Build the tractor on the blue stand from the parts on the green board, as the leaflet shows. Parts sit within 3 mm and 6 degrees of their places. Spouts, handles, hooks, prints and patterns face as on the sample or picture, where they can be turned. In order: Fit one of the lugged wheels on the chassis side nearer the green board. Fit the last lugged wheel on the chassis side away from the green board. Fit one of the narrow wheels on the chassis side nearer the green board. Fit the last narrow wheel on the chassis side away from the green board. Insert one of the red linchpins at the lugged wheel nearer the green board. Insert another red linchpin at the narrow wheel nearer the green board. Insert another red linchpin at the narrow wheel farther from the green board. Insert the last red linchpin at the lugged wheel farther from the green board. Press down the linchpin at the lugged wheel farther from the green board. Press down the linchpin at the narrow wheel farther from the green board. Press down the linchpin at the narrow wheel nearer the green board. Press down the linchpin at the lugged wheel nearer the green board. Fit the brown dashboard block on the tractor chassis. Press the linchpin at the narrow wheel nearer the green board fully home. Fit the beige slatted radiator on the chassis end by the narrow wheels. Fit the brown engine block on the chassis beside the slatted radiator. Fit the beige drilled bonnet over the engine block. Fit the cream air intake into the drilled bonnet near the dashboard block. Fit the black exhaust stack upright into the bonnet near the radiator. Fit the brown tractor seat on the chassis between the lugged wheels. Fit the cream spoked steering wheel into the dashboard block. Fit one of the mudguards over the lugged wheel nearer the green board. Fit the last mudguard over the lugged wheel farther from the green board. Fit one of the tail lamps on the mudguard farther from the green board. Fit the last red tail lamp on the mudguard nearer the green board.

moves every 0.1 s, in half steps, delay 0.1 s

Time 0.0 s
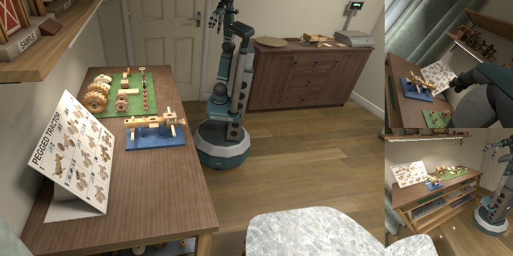C537 R538587621480588456456452424096t515488623i521606624m504606625e575636700

hold
B505500500
B518500500
B534500500
B546500500
B549500500
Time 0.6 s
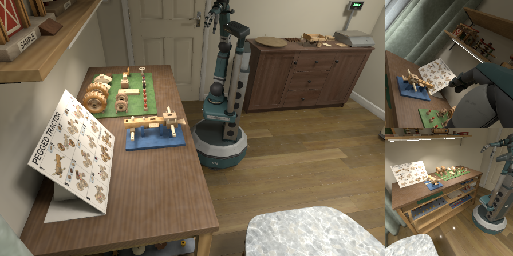C537 R529587622480588456456452424096t515488623i521606624m504606625e568636701

B544500500
B531500500
B514500500
B502500503
B499500508
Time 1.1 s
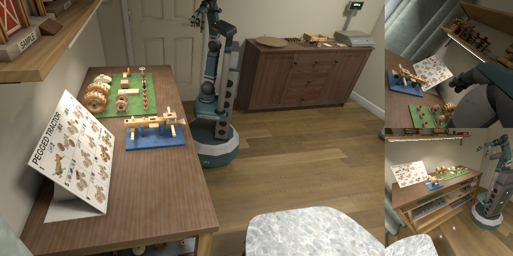C537 R513587624481588456456452424096t515488623i521606624m504606625e550636704

B499500515
B500500521
B500500527
R500500500 B500500532
B500500538
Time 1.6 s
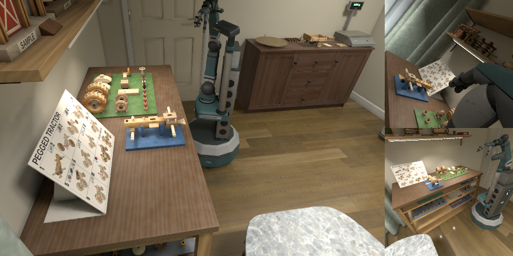C537 R518587622484588455461452421096t515488623i521606624m504606625e549636704

B500500543
B500500549
B500500553
B500500559
B500500563
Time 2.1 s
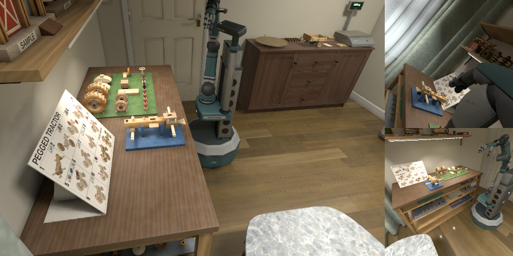C537 R530587616492588453476452416096t515488623i521606624m504606625e547636702

B500500567
B500500571
B500500574
B500500577
B500500580
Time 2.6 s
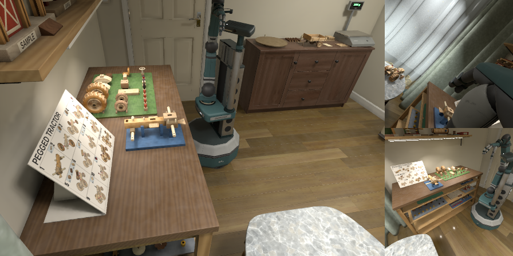C537 R549587611504588452498452412096t515488623i521606624m504606625e543636699

R502500501 B500500583
B500500585
B500500587
R500500500500500500500 B500500588
B500500589
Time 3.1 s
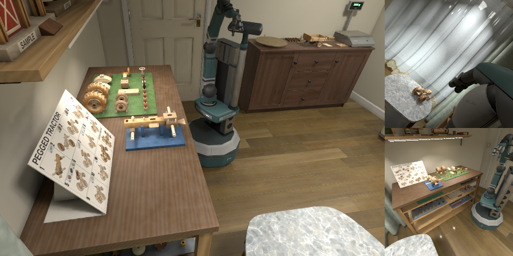C537 R572587612518588456525452416096t515488623i521606624m504606625e540636694

B500500589
B500500589
B500500588
B500500588
B500500587
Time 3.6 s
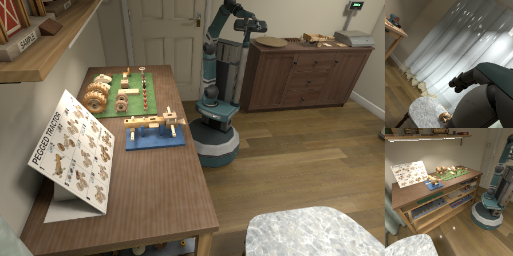C537 R593587620530588463548452426096t515488623i521606624m504606625e539636688

B500500585
B500500582
B500500580
B500500577
B500500573
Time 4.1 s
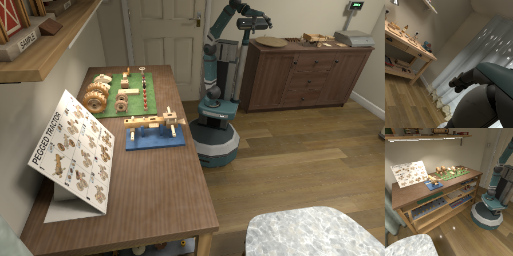C537 R613587635541588475570452446096t515488623i521606624m504606625e539636683

B500500569
B500500566
B500500561
B500500557
B500500552
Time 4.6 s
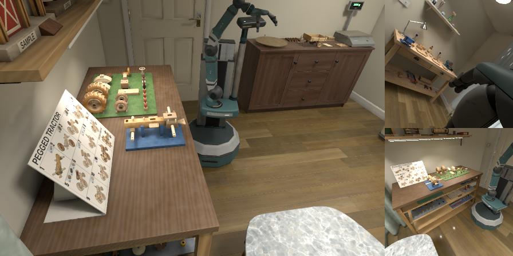C537 R624587650546588486581452465096t515488623i521606624m504606625e541636678

B500500547
B500500542
B500500537
B500500530
B500500524
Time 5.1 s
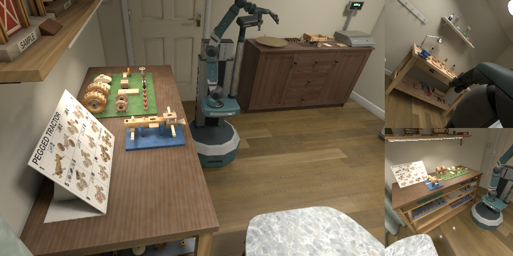C537 R629587662547588493585452478096t515488623i521606624m504606625e542636676

B500500518
B500500513
R499500497
B503500502
B511500500
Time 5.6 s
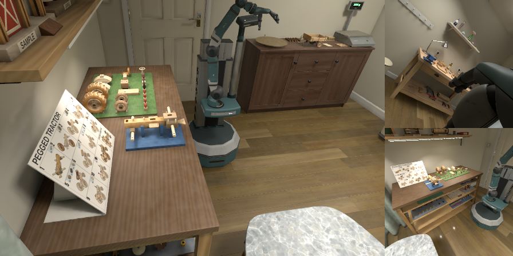C537 R630587665548588495586452482096t515488623i521606624m504606625e543636675

B522500500
B534500499
B544500499
R501500498 B552500500
B559500500
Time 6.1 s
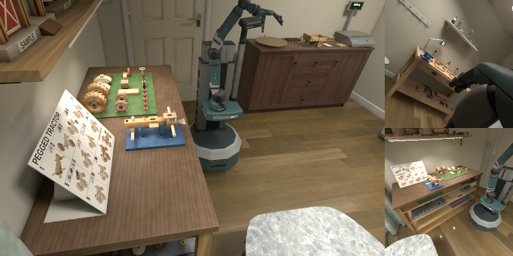C537 R633587649548588495586452482096t515488623i521606624m504606625e545636662

B564500500
B568500500
B569500500
B569500500
B566500500
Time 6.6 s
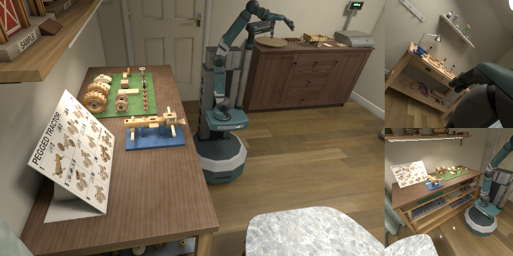C537 R639587615548588495586452482096t515488623i521606624m504606625e551636629

B561500500
B555500500
B547500500
B537500500
B526500500
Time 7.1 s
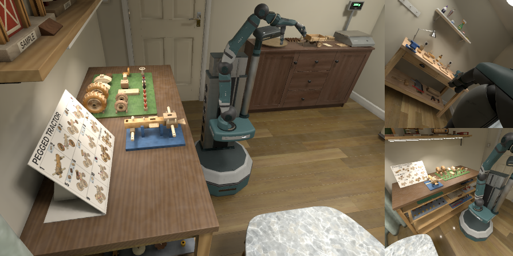C537 R644587586548588495586452482096t515488623i521606624m504606625e557636598

B515500500
hold
hold
hold
hold
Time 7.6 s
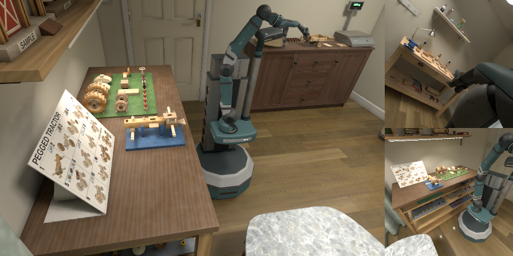C537 R645587581548588495586452482096t515488623i521606624m504606625e558636591

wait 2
R500498500
R500492500e500492500
R500484500e498484499
R500478500e497476501
R500472500e497472501
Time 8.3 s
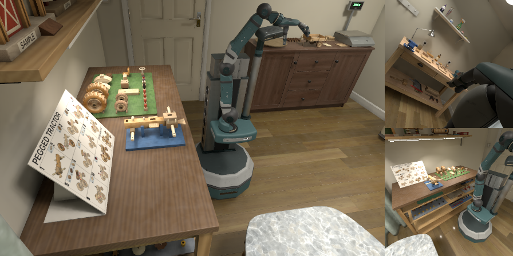C537 R645585581548588495586452482096t515488623i521606624m504606625e558635591

R500466500e498466499
R500460500e500460500
R500454500e504456500
R500448500e513454498
R500448500e514454498
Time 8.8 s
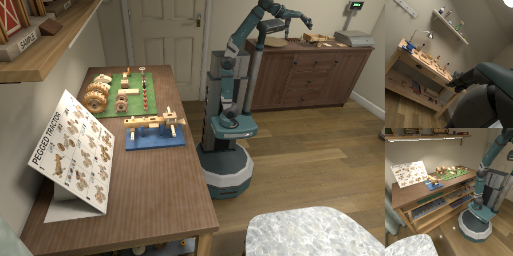C537 R645575581548588495586452482096t515488623i521606624m504606625e559625591

R500452500e510456498
R498456499e500458500
R498458499e497458501
R500460500e497458501
R500458500e500458500
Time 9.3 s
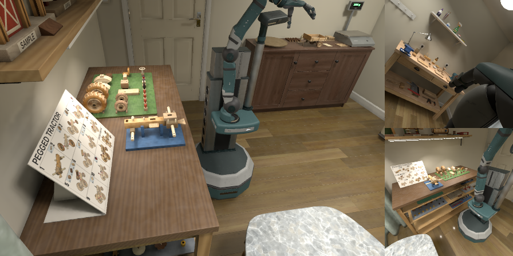C537 R645562581548588495586452482096t515488623i521606624m504606625e561614591

R500460500e497458501
R500458500e500458500
R500458500e500458500
R501458498e497458501
R500458500e497456501
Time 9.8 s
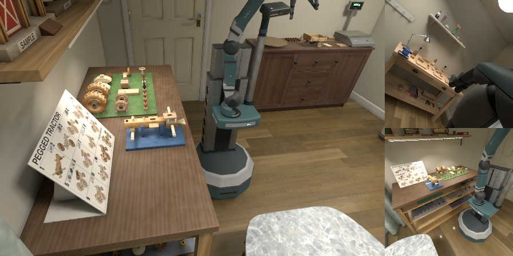C537 R645551581548588495586452482096t515488623i521606624m504606625e561603591

R498458499e497458501
R500456500e504458500
R500456500e504458500
R500458500e500458500
R500458500e497458501
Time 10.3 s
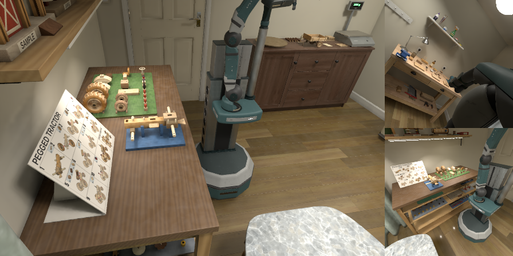C537 R645540581548588495586452482096t515488623i521606624m504606625e561591591

R500458500e496456500
R500456500e500456500
R498456499e500458500
R500458500e498458499
R500456500e500458500
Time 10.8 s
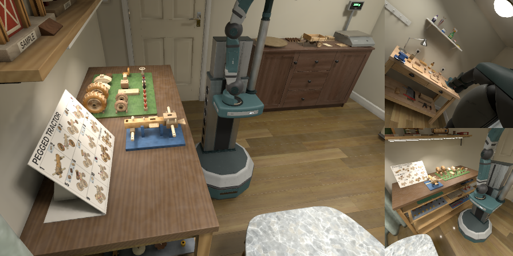C537 R645529581548588495586452482096t515488623i521606624m504606625e561580591

R500458500e500458500
R501460498e497458501
R500458500e497458501
R498456499e500456500
R500456500e503458499
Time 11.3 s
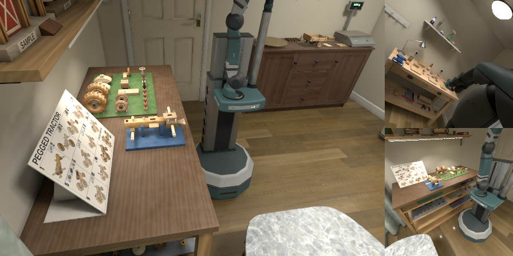C537 R645517581548588495586452482096t515488623i521606624m504606625e560569591

R500456500e503458499
R500458500e500458500
R500460500e497458501
R500458500e497458501
R500458500e497456501
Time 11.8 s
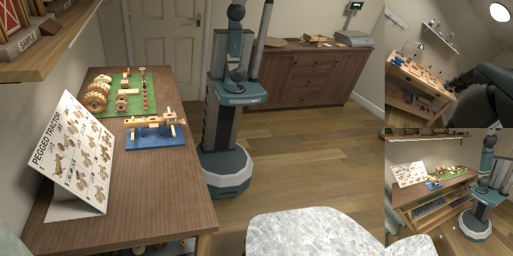C537 R645506581548588495586452482096t515488623i521606624m504606625e561558591

R500456500e500456500
R498456499e500456500
R500458500e497458501
R500460500e497458501
R500460500e495458502
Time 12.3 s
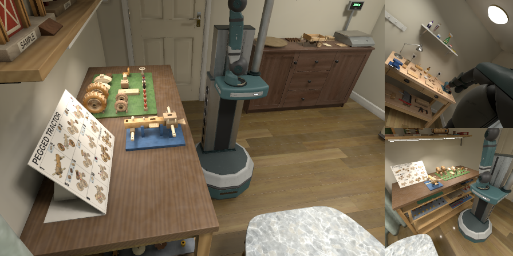C537 R645495581548588495586452482096t515488623i521606624m504606625e560546591

R498466499e485460503
R498474499e483466502
R498480499e492478503
R500486500e500488500
hold
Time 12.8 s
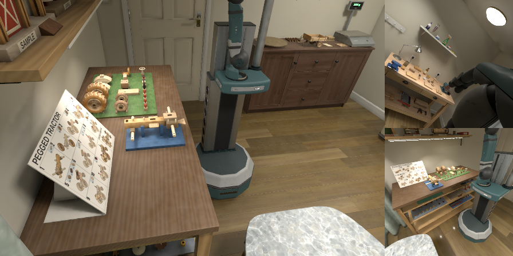C537 R645488581548588495586452482096t515488623i521606624m504606625e558537591

R500498500
hold
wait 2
R500492500e500492500
R500480500e500480500
R500466500e500466500
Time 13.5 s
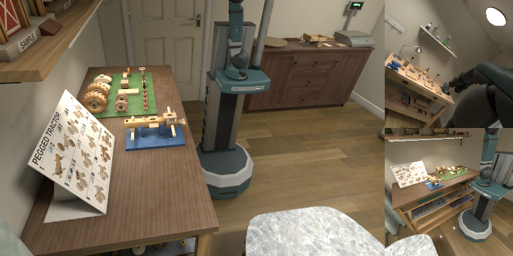C537 R645487581548588495586452482096t515488623i521606624m504606625e558536591

R500454500e507458499
R500444500e520452497
R501448498e514454498
R501456498e503456499
R498460499e496458500
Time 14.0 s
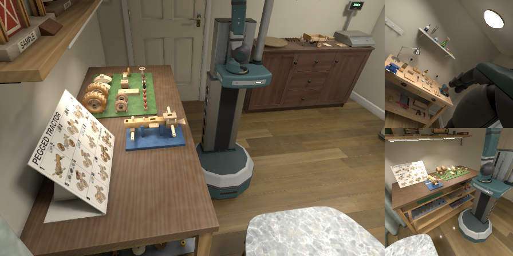C537 R645475581548588495586452482096t515488623i521606624m504606625e561525591

R497456501e500458500
R500458500e500458500
R500458500e500458500
R500458500e500458500
R500458500e497458501
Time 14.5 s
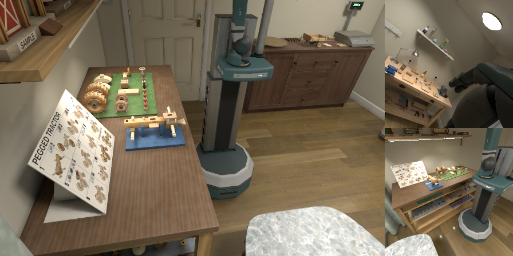C537 R645464581548588495586452482096t515488623i521606624m504606625e561514591

R500464500e490460502
R500474500e480464503
hold
R498496499
hold
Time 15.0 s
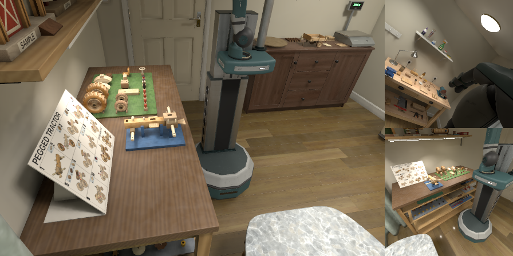C537 R645456581548588495586452482096t515488623i521606624m504606625e558505591

hold
R500500500
R500500496500502500500
R512506477500508500500
R524514454500516500500
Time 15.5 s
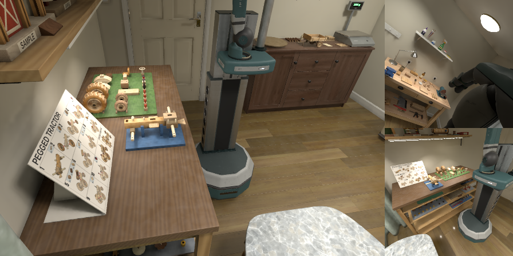C537 R645456581548588495586452482096t515488623i521606624m504606625e558505591

R531522428499524502500
R533526407499530502500
R528532395499532502500
R520536389499532502500
R508538389499532502500
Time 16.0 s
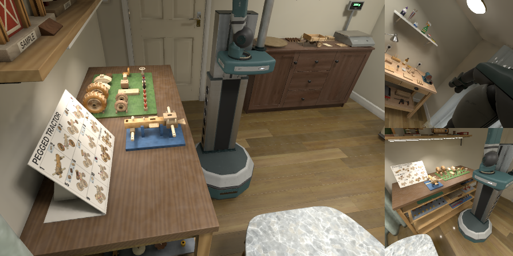C537 R653462562544588485581453464096t515488623i521606624m504606625e560505594

R500538389500532500500
R491540389500532500500
R482542389499530502500
R474544391499530502500
R465544394499530502500
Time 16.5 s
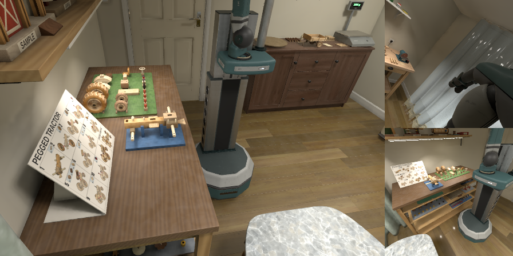C537 R653473534538589475568455443096t515488623i521606624m504606625e563505597

R459546397499528502500
R453546401499528502500
R446548404499528502500
R440548408499528502500
R434550411499528502500
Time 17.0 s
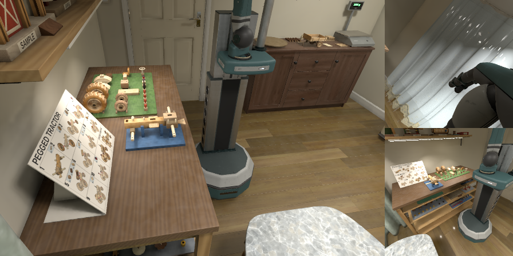C537 R643485508529590467552456427096t515488623i521606624m504606625e566505600

R429552415499526502500
R425552422501526503500
R421552427501526503500
R417554429501526503500
R415554435499526502500
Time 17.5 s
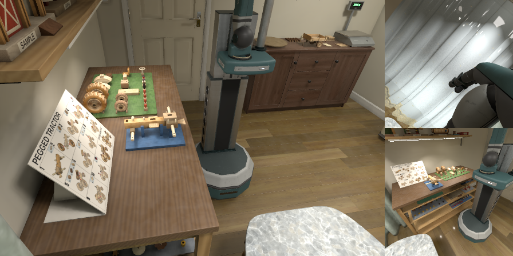C537 R625499487520590462534457416096t515488623i521606624m504606625e569505601

R409556441499526502500
R406556446501524503500
R405558453501524503500
R403558456502524501500
R401558461502524501500
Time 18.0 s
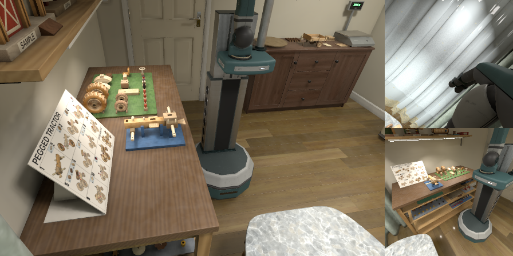C537 R603513472511591459516458411096t515488623i521606624m504606625e572505601

R400560468501524503500
R399560472501524503500
R397560477501524503500
R397560482502524501500
R396560488502522501500
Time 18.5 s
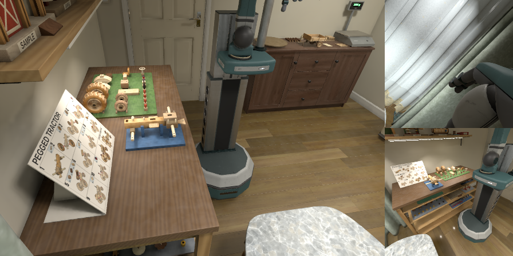C537 R578529464502591459497459409096t515488623i521606624m504606625e575504599

R395560493501522503500
R395562497501522503500
R395562502502522501500
R396562504502522501500
R397562507502522501500
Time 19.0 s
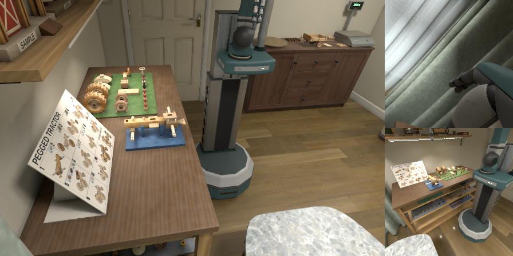C537 R552545462494592461479460411096t515488623i521606624m504606625e576504596

R397560511502522501500
R396562513502522501500
R396562518502522501500
R398562519502522501500
R398560523502520501500
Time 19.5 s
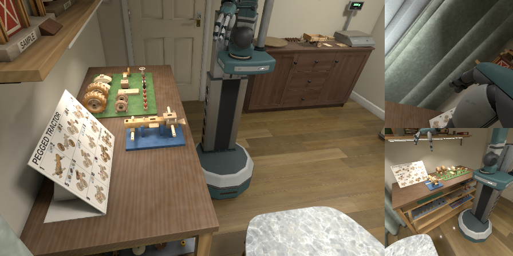C537 R527561465487592464462462416096t515488623i521606624m504606625e575504588

R398560526502520501500
R399560528502520501500
R400560531502520501500
R402558532502520501500
R403558535500520500500
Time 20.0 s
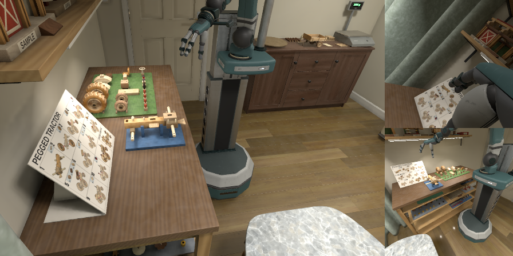C537 R501577471481593468447463424096t515488623i521606624m504606625e569504579

R402556537500520500500
R402554541502520501500
R401554543502520501500
R404554545502518501500
R403554546502518501500
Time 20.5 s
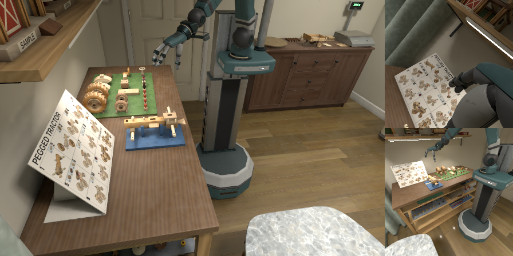C537 R476591480476593473434464434096t515488623i521606624m504606625e558507570

R404552549502518501500
R405550552501518498500
R404546554500518500500
R406544555502518501500
R407544557502518501500
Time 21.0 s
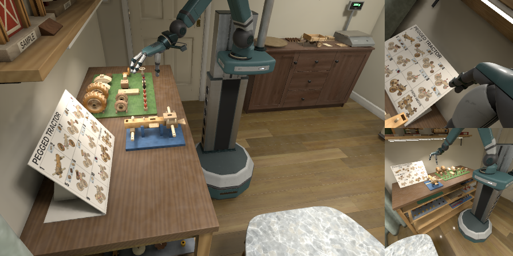C537 R452605492473594478424465445096t515488623i521606624m504606625e543513565

R408542560503518499500
R408540563503518499500
R407538564500516500500
R407534564500516500500
R407532564502516501500
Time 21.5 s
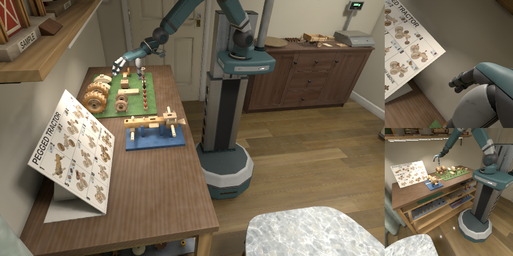C537 R428616508471594484416467457096t515488623i521606624m504606625e527522564

R408528567502516501500
R409526570500516500500
R408524572500516500500
R410522572503514499500
R410516572503514499500
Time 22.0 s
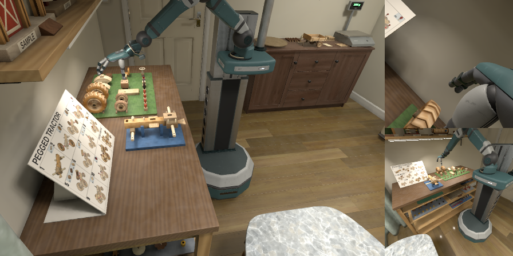C537 R404624525470595489410468470096t515488623i521606624m504606625e513534567

R412512573500514500500
R414510574500514500500
R418506570502512501500
R434502558502510501500
R453502543
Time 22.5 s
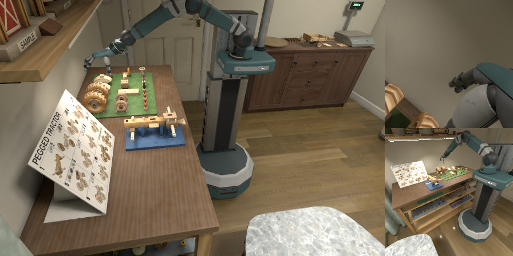C537 R381627543470595494407469480096t515488623i521606624m504606625e501549573

R476500524500504500500
R493500510
R499498502
hold
hold
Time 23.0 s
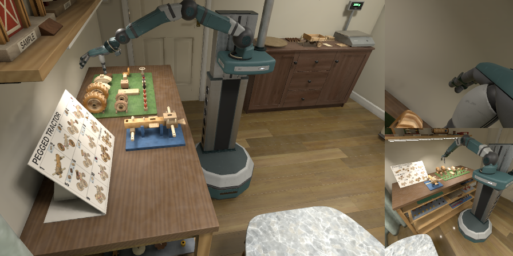C537 R374627549470595495406470483096t515488623i521606624m504606625e498555575

Rt500497499i500504498m500502499
Rt499489495i500513494m500508496
Rt499482489i500518489m500517489
Rt501480486i500521484m500518487
Rt500486488m500512490
Rt501492493i500508491m500509492
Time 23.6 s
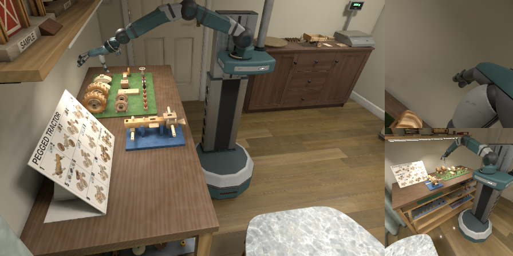C537 R374627549470595495406470483096t515471614i521622616m504621616e498555575

Rt499497497
hold
R501502498t500504503i500494505m500496504
R500520496t501504504
R501538489499498502500t501504504i500494505
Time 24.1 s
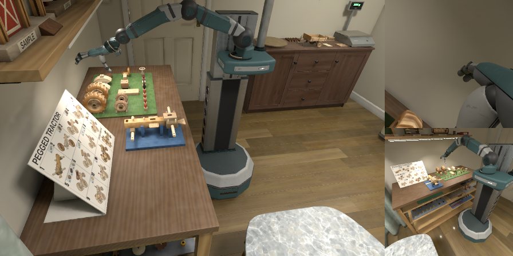C537 R374627549470595495406470483096t514464607i521629608m504629609e498555575

R500552487t500503503i500495503m500495504
R502556488t500503502i500497502
R502548492500498500500t500503502
R502534496i500501500m500499500
R501518498t500505502i500496502m500497501
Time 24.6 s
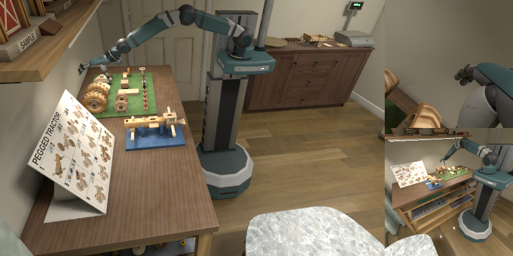C537 R375640546470595494407469482096t515470613i521621614m504622615e495561573

Rt500501500i500499500m500500501
Rt500504502i500496502m500498501
Rt500511505i500492503m500496501
R501502503t500520509i500486506m500492502
R501518503t500518507i500488505m500493502
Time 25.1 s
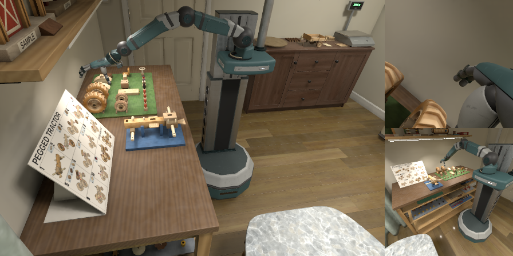C537 R375642546470595494407469482096t516477616i521617616m504619616e495563573

R500538500t500490495i500509497m500505499
R500548500t500483492
R500550500i500512495
R501548503
R502546501
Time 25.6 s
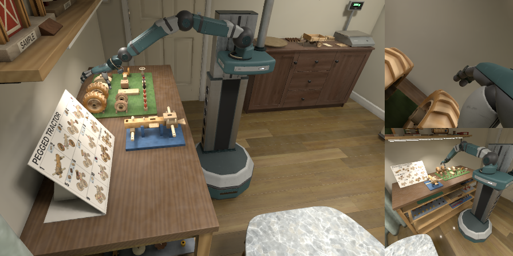C537 R375651546470595494407469482096t515475615i521620616m504621616e493568573

R500536500
R500524500
R500514500
hold
hold
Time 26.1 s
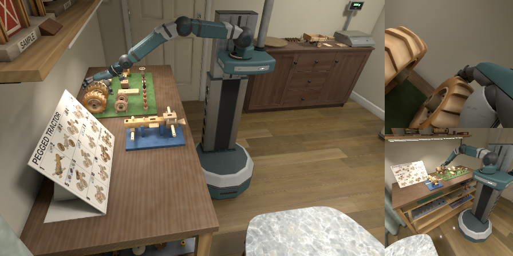C537 R375660547470595494407469482096t514473614i521621615m504621616e492575573

hold
Rt501505503i500493504m500495503
hold
Ri500494504m500495504
Ri500496503m500495504
Rt500501501i500496503m500495503
